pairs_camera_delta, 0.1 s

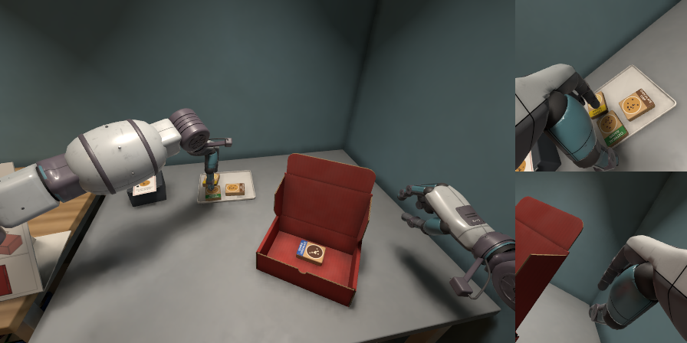R 369 87 589, -12 11 99, -12 -99 10, 15, tips 22 33 153, 23 83 155, 9 54 93. L -154 15 825, 1 83 55, 2 55 -83, 54, tips 21 -7 153, 21 -109 155, 9 -54 93. Base. Head 5 34. Camera 600, 0 -83 -56

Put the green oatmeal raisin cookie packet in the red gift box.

R: position x=+0 y=+0 z=+0 rotation rx=+0.0 ry=-0.1 rz=+0.0 grip=-1 thumb thumb_x=+0 thumb_y=+1 thumb_z=-1 index index_x=+0 index_y=+0 index_z=+0 middle middle_x=+0 middle_y=+0 middle_z=+1 | L: position x=-15 y=+2 z=+41 rotation rx=+0.5 ry=-6.2 rz=-3.6 grip=-1 thumb thumb_x=+0 thumb_y=+0 thumb_z=+0 index index_x=+0 index_y=+0 index_z=+0 middle middle_x=+0 middle_y=+0 middle_z=+0 | base forward=+0 left=+0 turn_left=+0.0
